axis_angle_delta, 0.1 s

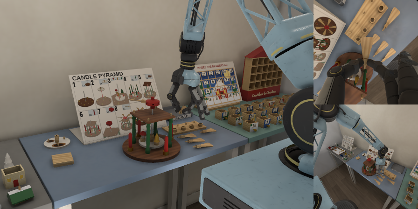R 707 -156 146, 7 3 -100, -84 -54 -7, 6, tips 0 -18 175, 30 103 174, 0 12 178, -30 97 175. Camera -199 604 534, 78 -54 -30, -56 -83 3

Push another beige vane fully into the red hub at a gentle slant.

position: 1.9 5.0 3.1; rotation: 0.11 -0.13 0.99 11.1; gripper: 0.0; thumb: 0.0 1.2 -0.5; index: 0.0 0.5 -0.4; middle: 0.0 -1.9 -0.9; ring: 0.0 -0.2 0.1
